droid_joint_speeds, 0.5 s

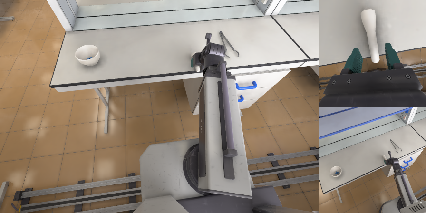R joints 15 3 10 9 -57 165, 551 -113 47, 56 -2 -83, -5 -100 0, 54. Torso joints 578. Camera 20 162 591, 48 -6 -88, -13 -99 0

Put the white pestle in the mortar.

[0.00, 0.000, 0.000, 0.00, 0.00, 0.00, 0.42, -0.026]
